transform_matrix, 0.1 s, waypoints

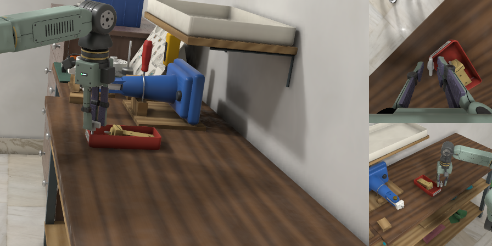R 706 -79 72, 6 6 -100, 54 84 8, 31. Camera 687 -1440 471, 17 95 -27, 98 -14 13
matrix: -0.841 0.537 0.057 0.706 0.540 0.840 0.057 -0.079 -0.018 0.079 -0.997 0.072; gripper: 0.031

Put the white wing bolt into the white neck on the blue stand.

matrix: -0.842 0.537 0.057 0.707 0.540 0.840 0.057 -0.079 -0.018 0.079 -0.997 0.073; gripper: 0.000
